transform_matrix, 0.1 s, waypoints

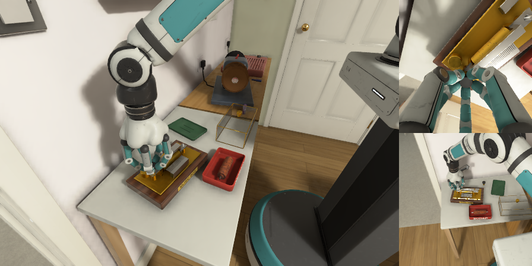R 653 306 93, 0 0 -100, -88 47 0, 19, tips 0 -16 147, 17 -5 147, 10 16 146, -10 14 147, -16 -5 146. Camera 446 606 443, 20 -78 -59, -96 -27 2
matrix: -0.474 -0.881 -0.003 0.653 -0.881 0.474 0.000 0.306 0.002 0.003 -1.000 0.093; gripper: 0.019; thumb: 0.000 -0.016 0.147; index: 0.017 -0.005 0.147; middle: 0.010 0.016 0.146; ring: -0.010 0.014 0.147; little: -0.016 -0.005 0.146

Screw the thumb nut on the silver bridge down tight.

matrix: -0.687 -0.727 -0.005 0.652 -0.727 0.687 0.000 0.306 0.003 0.003 -1.000 0.093; gripper: 0.004; thumb: 0.000 -0.006 0.142; index: 0.002 0.000 0.140; middle: 0.003 0.006 0.141; ring: -0.001 0.001 0.139; little: -0.004 -0.002 0.140
